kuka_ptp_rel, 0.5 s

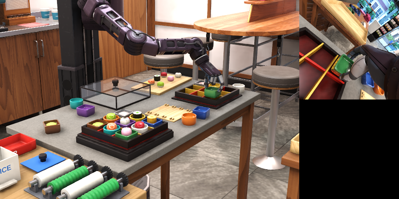R joints 57 19 -68 68 24 -69 65, 630 -89 76, 0 0 -100, 97 -25 0, 54, tips 12 5 105, 20 71 106, 5 71 105, -8 34 48, -18 34 44. Torso joints 750. Base. Camera 1085 -1774 607, -39 86 -32, 91 41 -1

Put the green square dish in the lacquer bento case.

PTP_REL {A1 -1.58, A2 -1.35, A3 -0.25, A4 -3.77, A5 -1.49, A6 3.41, A7 0.16}
GRIP(38.8)
SET_thumb({thumb_x -1.1, thumb_y 1.1, thumb_z -0.8})
SET_index({index_x 1.5, index_y 0.3, index_z -0.9})
SET_little({little_x -0.3, little_y 1.0, little_z -1.0})
